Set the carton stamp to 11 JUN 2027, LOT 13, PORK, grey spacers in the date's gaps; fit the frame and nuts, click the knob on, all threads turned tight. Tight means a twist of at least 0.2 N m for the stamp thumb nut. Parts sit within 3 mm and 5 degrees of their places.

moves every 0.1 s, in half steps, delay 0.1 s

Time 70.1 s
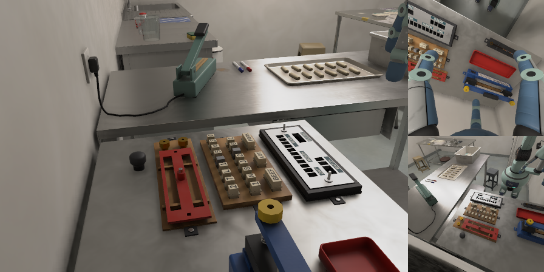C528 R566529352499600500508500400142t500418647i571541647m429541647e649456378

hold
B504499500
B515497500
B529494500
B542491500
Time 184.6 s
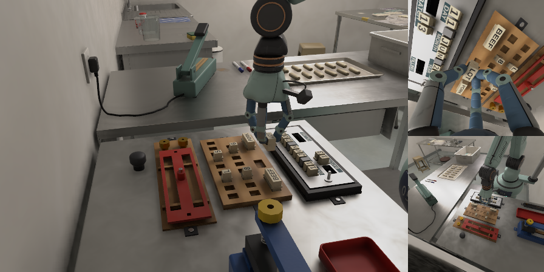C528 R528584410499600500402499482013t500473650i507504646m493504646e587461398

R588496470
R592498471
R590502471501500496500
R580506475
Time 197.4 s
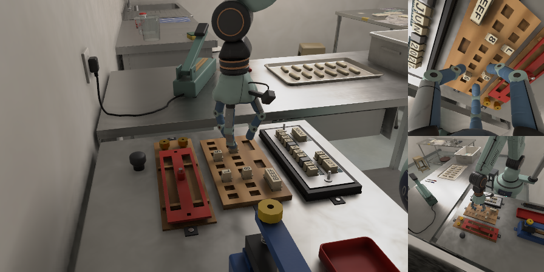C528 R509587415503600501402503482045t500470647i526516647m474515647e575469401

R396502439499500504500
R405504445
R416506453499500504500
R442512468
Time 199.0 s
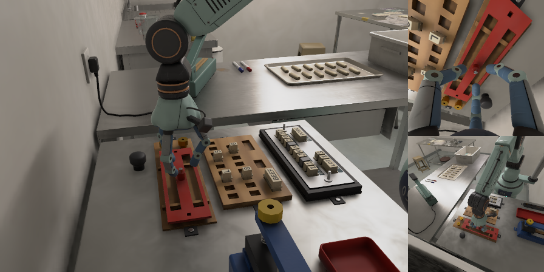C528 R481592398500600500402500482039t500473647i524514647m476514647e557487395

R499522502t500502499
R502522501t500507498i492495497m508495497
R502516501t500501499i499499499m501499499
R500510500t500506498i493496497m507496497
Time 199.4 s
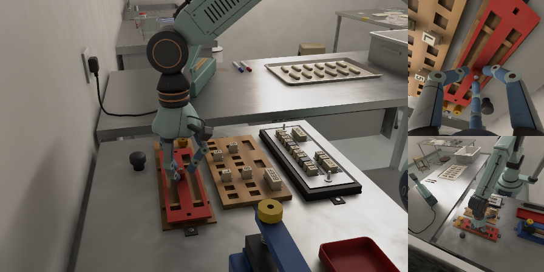C528 R481597399500600500402500482024t500480646i518510645m483510645e555489395

Rt500499501i502501501m498501501
Rt500503499i496497499m504498499
Rt500497502i502501502m498502502
Rt500498501m498501501
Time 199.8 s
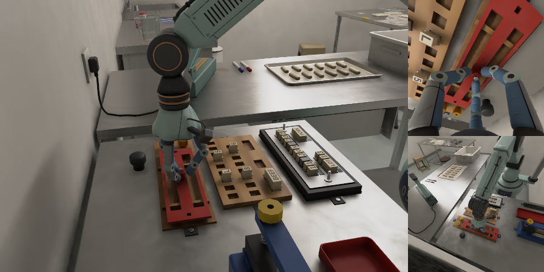C528 R481598399500600500402500482021t500481646i516509645m484509645e555489395

Rt500503501i498499501m502499501
Rt500505500i496498500
Rt500505500m504498500
Rt500505500i496498500m504498500
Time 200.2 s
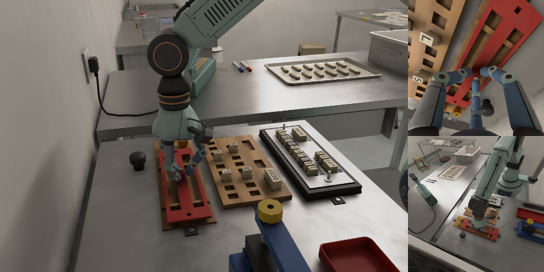C528 R481598399500600500402500482018t500483647i515508647m485509646e555489395

Rt500505500i496498500m504498500
Rt500500499i500500499m504497500
Rt500502499i498499499m501499500
Rt500510495i488493494m510494494
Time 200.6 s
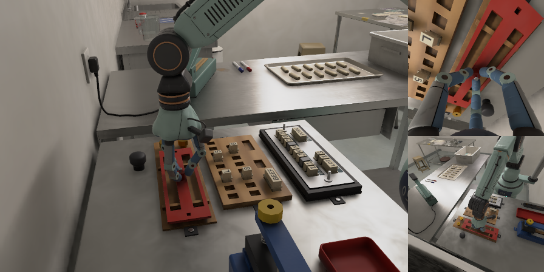C528 R481598399500600500402500482014t500485647i514508647m488507647e555489395

Rt500517492i480488488m517490488
Rt500517492i480488488m518490488
R500498500
R500488500t500515492
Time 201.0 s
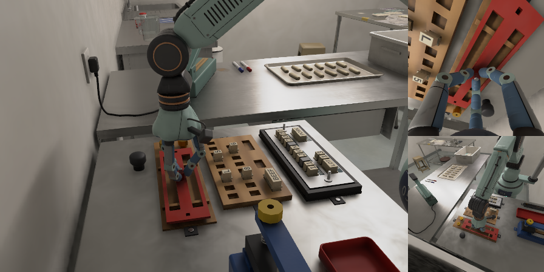C528 R481598399500600500402500482011t500487647i512508646m489507646e555489395

R500474500
R500462500
R504456501
R514460505t500517491i479486486m520489487
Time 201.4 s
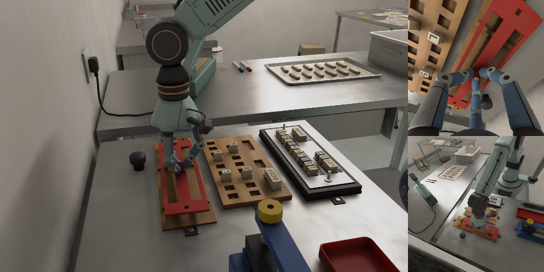C528 R481591399500600500402500482011t500487647i512508646m489507646e557486395

R528470509t500519489i477485483m522487484
R550482515t500521488i474484481m524486482
R572490522
R592494529
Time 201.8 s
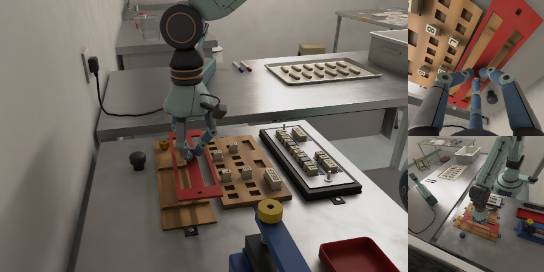C528 R489586401500600500402500482010t500487646i512508646m489507646e562480395

R607496532
R613498533
R616498536
R616498536
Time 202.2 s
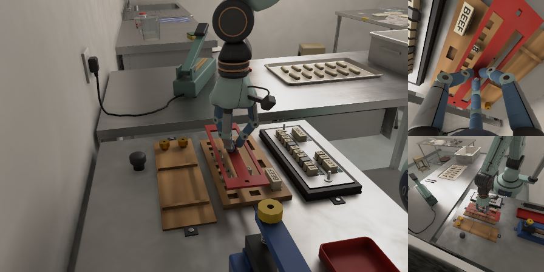C528 R516586409499600500402499482010t500487646i512508646m489507646e580465398

R614498534
R612500535
R602500531
R586500527
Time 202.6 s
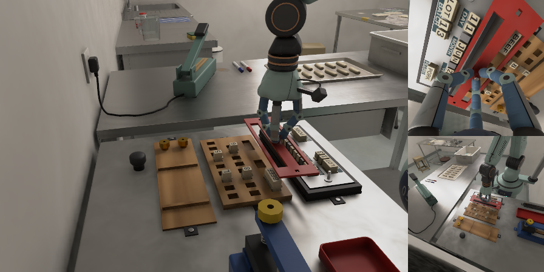C528 R537586416499600500402499482010t500487646i512508646m489506646e591459399

R567500522
R548502515
R530504509
R514508505i475483481m525487482
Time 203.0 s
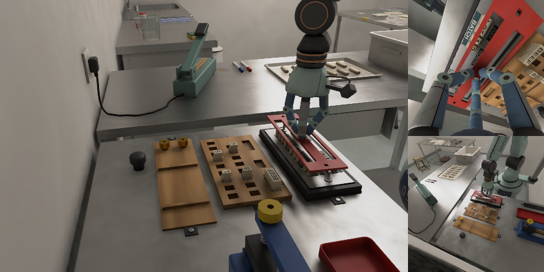C528 R551587420500600500402500482010t500487646i512508646m489506646e600455399

R503508502
R500506500501500498500
R500504500
hold
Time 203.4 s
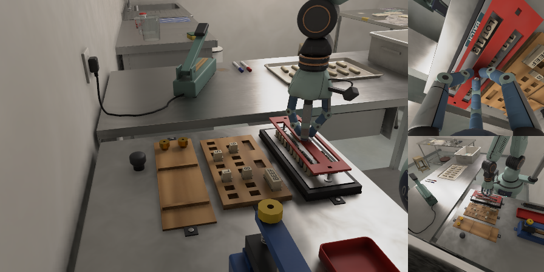C528 R552588420500600501402500482010t500487646i512507646m489507646e599455399

hold
hold
R500500500497496498500
R499500502494494498500
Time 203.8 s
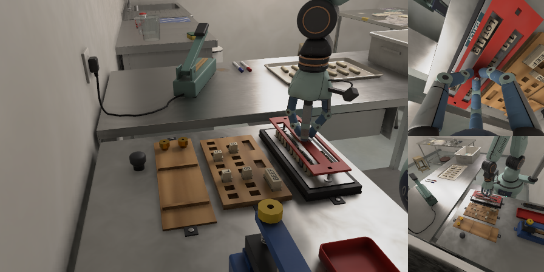C528 R552589420501600500402501481010t500487646i512507646m489507646e599456400

R499504502496498499500
R500506500500502500500
R500508500
R500510500500502500500
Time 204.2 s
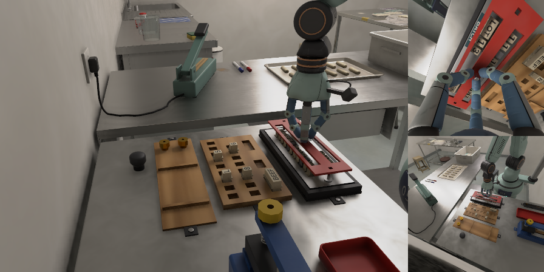C528 R552590420501600498402501480010t500487646i512507646m489507646e597456401

R502512501
R502510501
R500510500
R500512500
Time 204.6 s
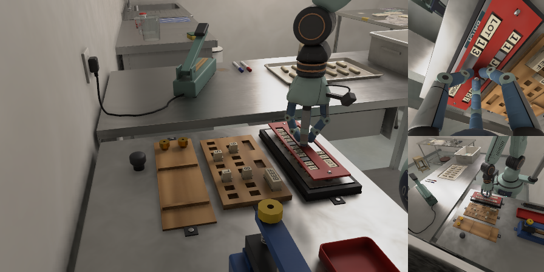C528 R552593420501600498402501481010t500487646i512507646m490507646e595457401

R500510500
R500508500
R500504500
hold
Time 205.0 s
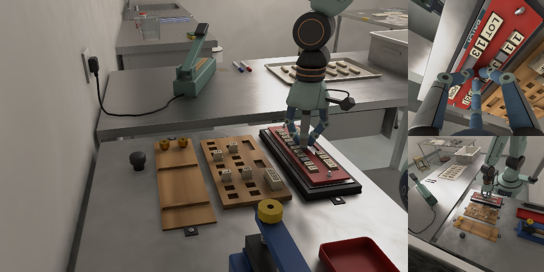C528 R552595420501600498402501481010t500487646i512507646m490507646e593458402

hold
hold
R500500500t500511495i486491492m513493492
R503500499t500499500i499500500m501500500
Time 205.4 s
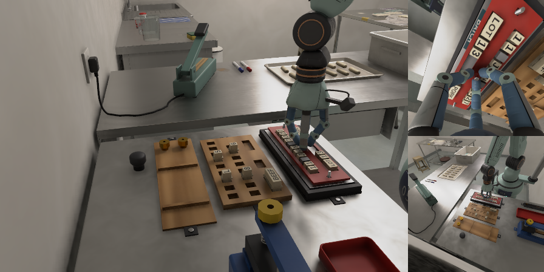C528 R552595420501600498402501481010t500487647i512507646m489507646e593458402

Rt500498500i502501500m498501500
R502496501t500496500i503502500m497502500
R504492501t500490499i509505499m491505499
R504488501t500488500i511506499m489506500
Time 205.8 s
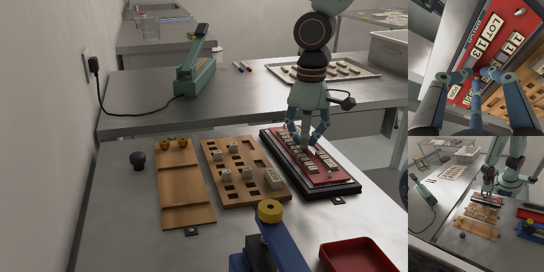C528 R552594420501600498402501481017t500484647i515509647m487508646e594458402

R502480501t500492500i507504500m492504501
R499474502500498500500
R489476502500492500500
R474482506500482500500
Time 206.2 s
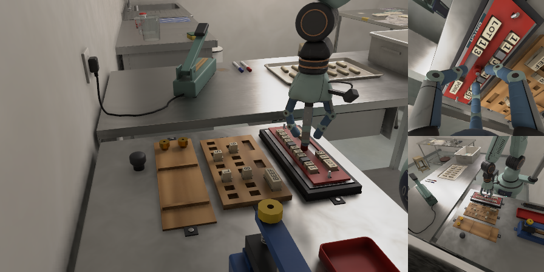C528 R553590421501600498402501480037t500474647i524514646m478513647e597456401

R448490513500464500500
R422496519500446500500
R402500523500432500500
R392500528501424503500
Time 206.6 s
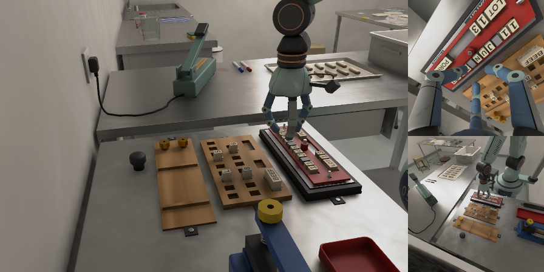C528 R539588424502600499413501450037t500474647i524514647m477513647e593458402

R387500527501420503500
R387500527501420503500
R386500529499420504500
R389500528499420504500
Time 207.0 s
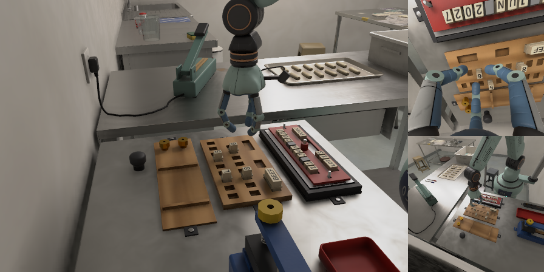C528 R512587431502600500463500407037t500474647i524514647m477513647e575470408

R386500529501420503500
R389502528499422502500
R399510523498430503500
R415518522499440504500
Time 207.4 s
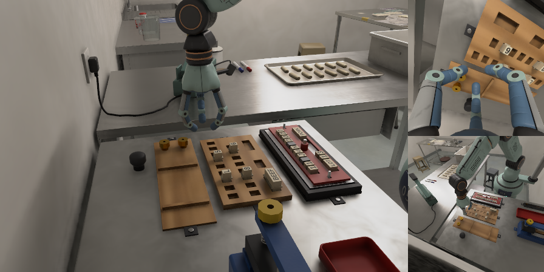C528 R491588437502600500514500401037t500474647i524514647m477513647e564481411

R442528514501458503500
R469534506501478503500
R489528502501492503500
R497516501
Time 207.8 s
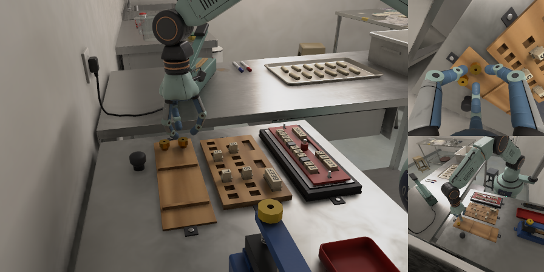C528 R480594439501600500540500408037t500474647i524514647m477513647e555494414

R500510500
R500506500
hold
hold
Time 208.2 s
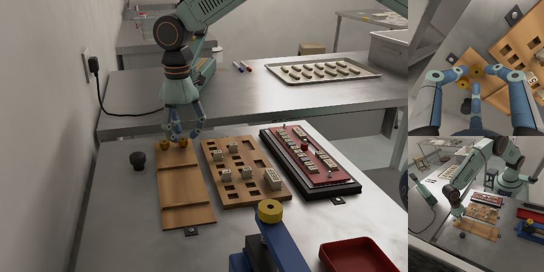C528 R480596439500600500540500408037t500474647i524514647m477513647e554495414

hold
R502514501
R503526499
R501526498
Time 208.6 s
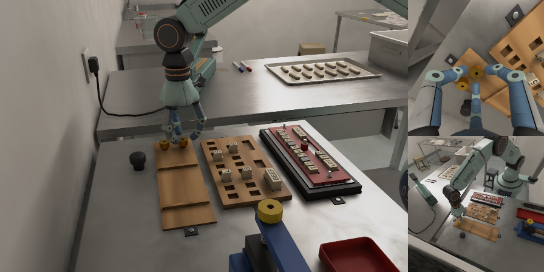C528 R480598439500600500540500408037t500474647i524514647m477513647e554495414

R500518500
R500510500
hold
hold
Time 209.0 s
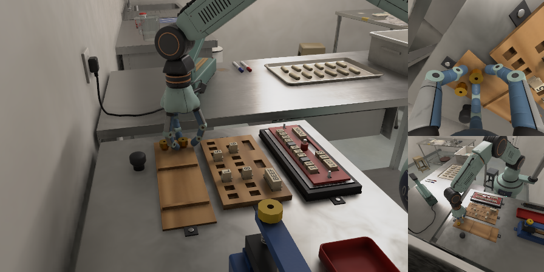C528 R480601439500600500540500408037t500474647i524514647m477513647e553497415

Rt500505500i496497500m505497500
hold
Rt500505500i496497500m505497500
Rt500505500i495498500m505497500
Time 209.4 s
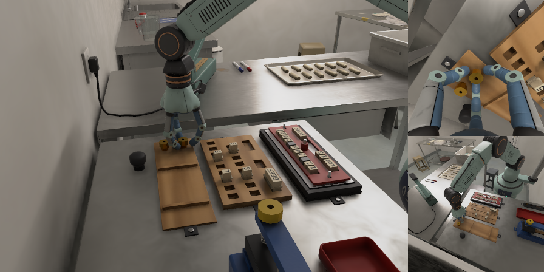C528 R480601439500600500540500408027t500479647i520511647m482511647e553497415

Rt500505500i495498500m505497500
Rt500505500i495498500m506497500
Rt500503499i497498499m504497498
Rt500507496i491494495m510494494
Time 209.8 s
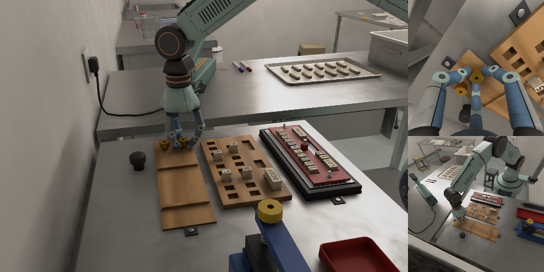C528 R480601439500600500540500408022t500482648i518510648m484509648e553497415

Rt500512494i484491491m516490490
Rt500513493i483491490m517490489
R500496500m516491491
R500484500t500509496i488494494m511494494
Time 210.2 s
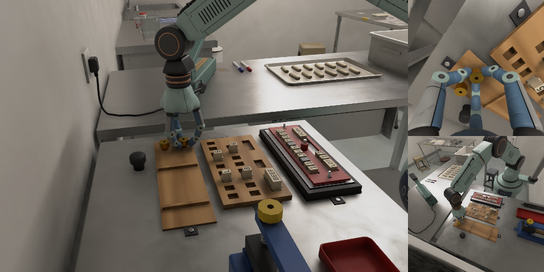C528 R480601439500600500540500408020t500482646i517509646m485508646e553497414

R500468500
R504452498500498500500
R512442493500496500500
R530450481500490500500i488493494m512493494
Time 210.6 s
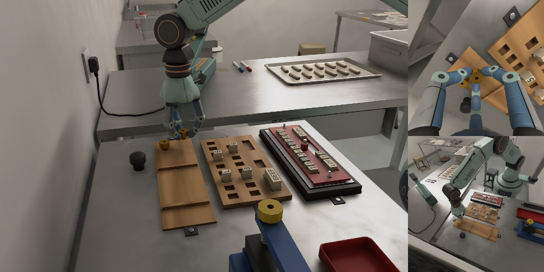C528 R481593439500600500541500409020t500482646i517510646m485508646e555494414

R547466469500482500500t500511495i486492492m514493492
R574482456498474499500t500512494i484491491m516492491
R593492445498468499500m516491491
R602498436500466500500
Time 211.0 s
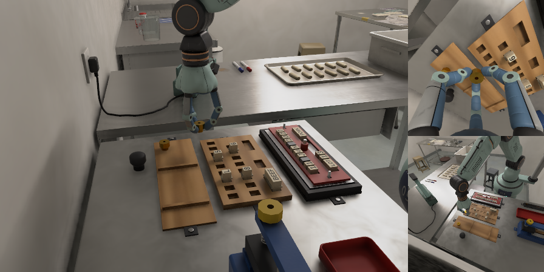C528 R496587429500600500557500418020t500483646i517510646m485508646e567477408

R605500434501464498500
R608500433499462497500
R607500435498462499500
R607500435498462499500
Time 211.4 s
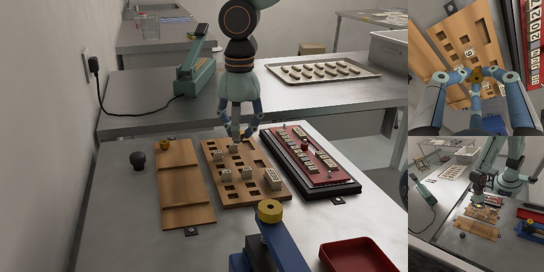C528 R516587416500600500576500434020t500483646i517510646m485508646e577467402

R607498435499462497500
R605498434499462497500
R604500436498464499500
R598500441498466499500
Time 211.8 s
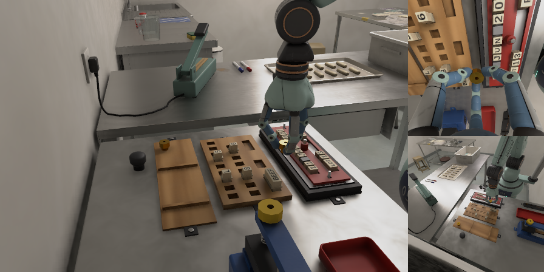C528 R542587400499600500592500461020t500483646i517510646m485508646e597456394

R587502448501470498500
R560504461501478498500
R536508476498486499500
R517510490t500510495i486492492m513493493
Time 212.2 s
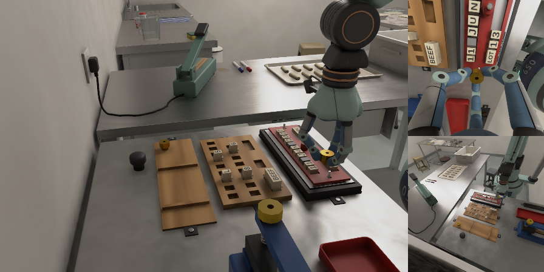C528 R556588392500600501597501477020t500483646i517510646m485508646e605453392

R504508498t500508497i488493494m511495495
R500506500
R500504500
Rt500509496
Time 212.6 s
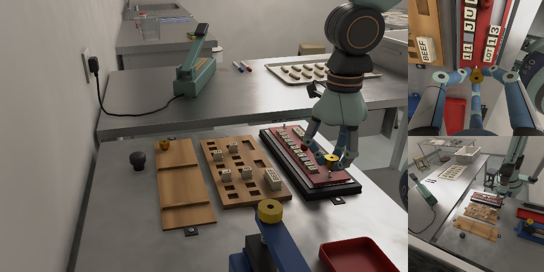C528 R557589391500600500598500479020t500482646i517509646m485509646e604454392

R500502500
hold
hold
R500502500
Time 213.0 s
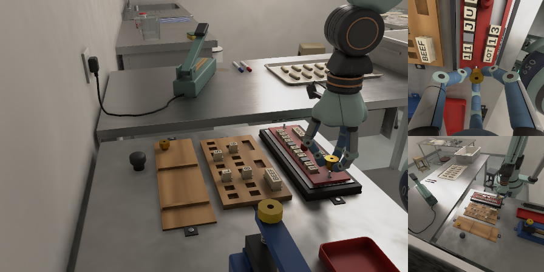C528 R557590391500600500598500479020t500482646i517509646m485509646e604454392

R498506499
R498508499
R498510499
R500510500
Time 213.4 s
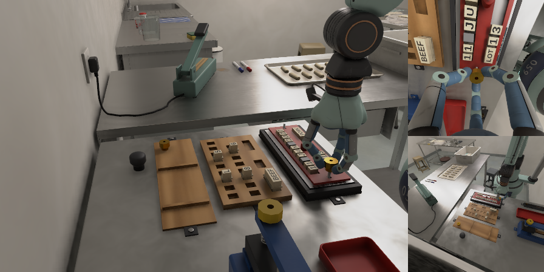C528 R557592391500600500598500479020t500482646i517509646m485509646e602454391

R500510500
R500506500
hold
hold
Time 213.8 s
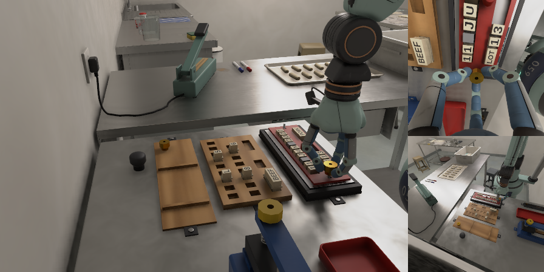C528 R557593391500600500598500479020t500482646i517509646m485509647e600455391

R500504500
R500508500
R500508500
R500506500500508500500i487493493m512494494
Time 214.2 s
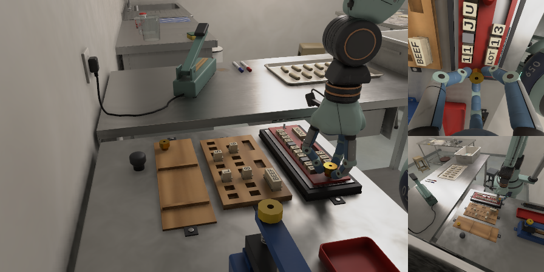C528 R557594391500600500598500479020t500482646i517510646m485509647e599455391

R500502500500550500500i488493494m511494494
R499502502500594500500t500510496i486493493m512492494
R499502502501614498500t501511495i484492492m514492493
R499502502501620498500t501512494i483491491m515491492
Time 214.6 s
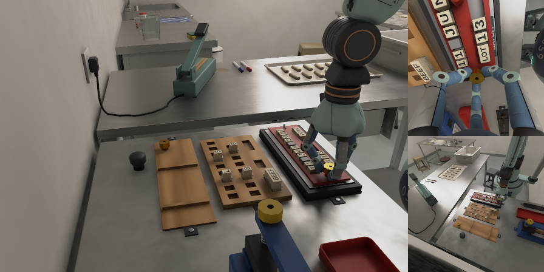C528 R556594391500600500570500429020t500483646i517510646m485509646e599455391

R501500503500620500500
R502498501500620500500
R502498501501620498500
R502498501501618498500
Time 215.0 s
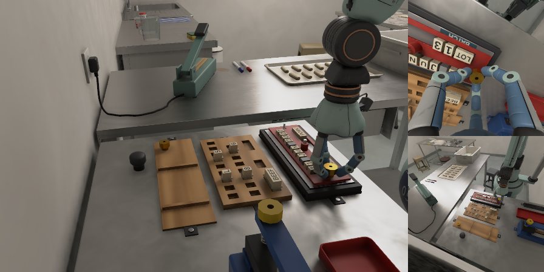C528 R556594391500600500499500400020t500483646i517509646m485509646e599455392

R500500500500620500500
R500500500500620500500
R500498500501620498500
R501498498501618498500
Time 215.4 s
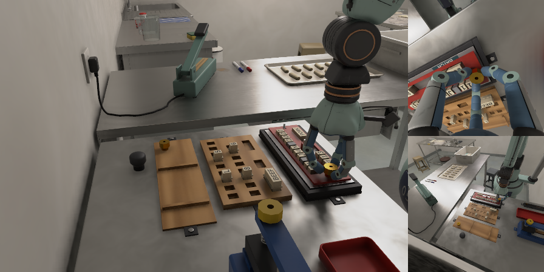C528 R557594391500600500421500439020t500482646i517509646m486509646e599455392

R501500498502618501500
R503498499502618501500
R501498498500618500500
R501500498500620500500
